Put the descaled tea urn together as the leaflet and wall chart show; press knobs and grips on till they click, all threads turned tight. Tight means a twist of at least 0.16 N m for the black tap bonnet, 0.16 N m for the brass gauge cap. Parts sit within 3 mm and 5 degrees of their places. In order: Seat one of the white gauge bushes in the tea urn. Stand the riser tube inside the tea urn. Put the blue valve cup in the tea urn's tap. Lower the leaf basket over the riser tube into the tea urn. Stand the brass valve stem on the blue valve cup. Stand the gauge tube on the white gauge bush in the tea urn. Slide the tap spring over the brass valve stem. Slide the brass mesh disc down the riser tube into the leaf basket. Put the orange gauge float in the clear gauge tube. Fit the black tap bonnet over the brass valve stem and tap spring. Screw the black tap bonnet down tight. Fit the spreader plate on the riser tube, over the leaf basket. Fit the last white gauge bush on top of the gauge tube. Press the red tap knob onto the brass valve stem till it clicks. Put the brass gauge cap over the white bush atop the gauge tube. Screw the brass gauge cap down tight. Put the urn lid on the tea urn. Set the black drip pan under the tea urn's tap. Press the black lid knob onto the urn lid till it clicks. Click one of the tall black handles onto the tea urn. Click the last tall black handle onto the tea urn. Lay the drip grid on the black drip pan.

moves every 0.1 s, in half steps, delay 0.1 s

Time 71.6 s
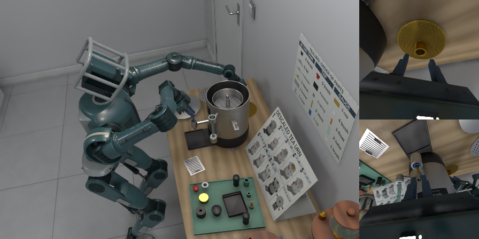C546 R487812555550587500501500600014e462741483 L558846606538590478551500586052e465781629

R498512501
R500512500
R502512499
R500512500
R500512500
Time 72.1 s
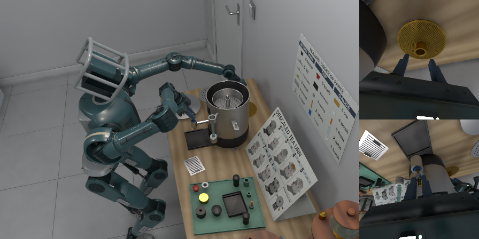C546 R487815555550586500501500600014e463743484 L558846606538590478551500586052e465781629

R500510500
R500510500
R500510500500500500510
R500508500500500500509
hold
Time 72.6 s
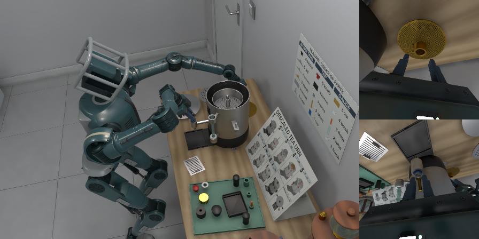C546 R487818555550587500501500600023e463744485 L558846606538590478551500586052e465781629

hold
hold
hold
L502506499
L502514499
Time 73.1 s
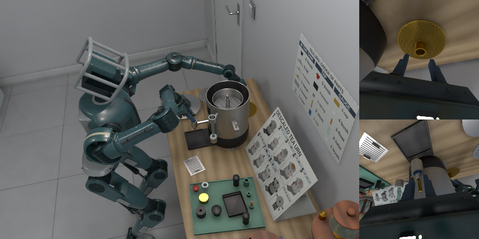C546 R487818555550587500501500600023e463744485 L558846606538590478551500586052e465781629

L502522499
L502526499
L502526499
L502524499
L500522500
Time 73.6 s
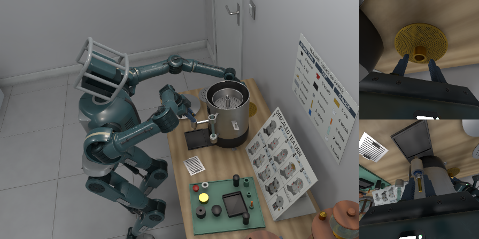C546 R487818555550587500501500600023e463744485 L559852606538590478551500586052e466785627

L500516500
L500510500
L500504500
hold
L500498500500500500470
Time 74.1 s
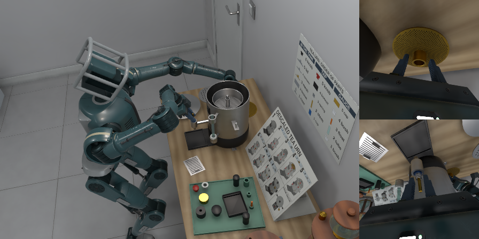C546 R487818555550587500501500600023e463744485 L559855606538590478551500586052e466787626

hold
hold
hold
hold
hold
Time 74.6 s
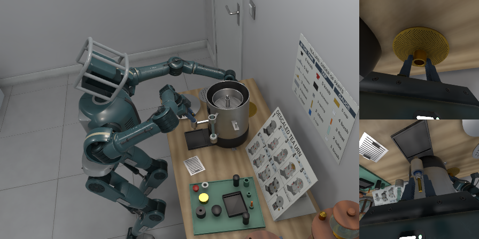C546 R487818555550587500501500600023e463744485 L559855606538590478551500586033e466787626

hold
hold
R500486500 L500488500
R500468500 L500470500
R500444500 L500444500
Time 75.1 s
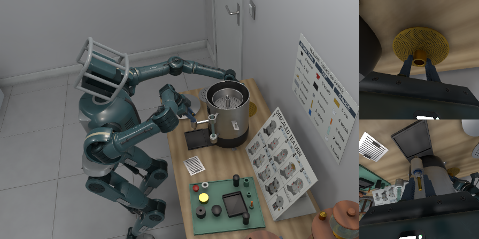C546 R487815555550587500501500600023e463743484 L559852606538590478551500586033e466785627

R501432493500500500497e482466484 L500420500
R507442463501504502500e486476489 L500396500e494442516
R515466429499510503500e489482434 L498380501e494436511
R523500399502516504500e492498413 L500374500e495436504
R525524384501520506500 L499374498
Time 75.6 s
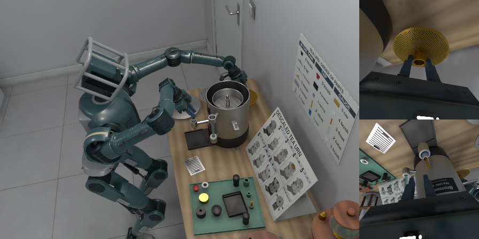C546 R490804542549587497507500600020e459737471 L559825606538590478551500586033e464771631

R526538377501522506500 L502370499
R525542380500520504500 L500372500
R528544381500520504500 L499370498
R531542382500520504500 L494374492e503442463
R539540385500520504500e472528422 L480386467500508500500e495442471
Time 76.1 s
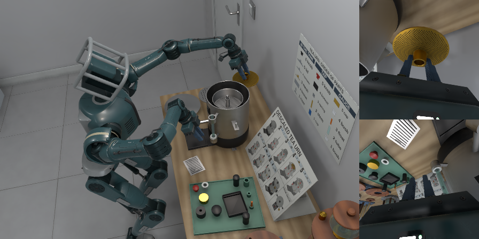C546 R497815510543590489525500597020e455745446 L558791605538590477551500586033e464757625

R547540387502520504500e474528435 L465404439502516499500
R561538394502520504500 L448440414500528500500
R567538398501520506500 L436474397500538500500
R576538402501520506500 L428498390498542501500
R581534409502520504500 L428506390498540501500e493496512
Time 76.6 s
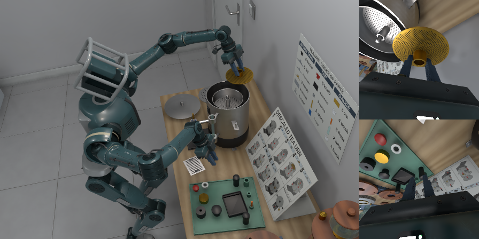C546 R511824485537592483541500591020e451751435 L546777586533590470569499573033e461749626

R582534411502520504500 L434510396499536503500e496496502
R582534411502518504500 L440510406501532502500e501496493
R583536412504518503500 L457508432500524500500
R583534414504518503500 L471504458498516501500
R579530419503518501500 L487502482
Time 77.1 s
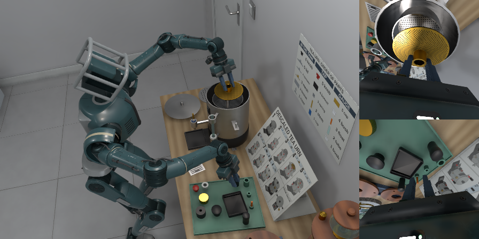C546 R534835458529593480557500582020e455763435 L531779563523590462587499550033e460749626

R571528429501516502500
R551520449501512502500 L500500500500500500500
R533512471
R515504491502502499500
hold
